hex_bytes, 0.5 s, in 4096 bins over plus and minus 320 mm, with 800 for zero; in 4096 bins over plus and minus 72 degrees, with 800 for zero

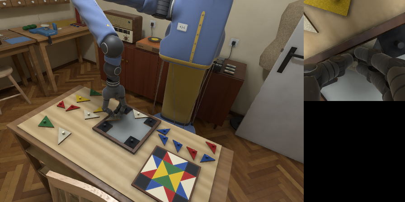R -142 612 679, 0 100 0, 87 0 50, 2, tips 0 -13 177, 15 9 177, -15 13 179. Base. Camera 663, 6 60 80, 100 -9 0

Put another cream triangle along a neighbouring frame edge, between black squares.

8097FC81F800800800FB08007E280880080680080081F80A800800800
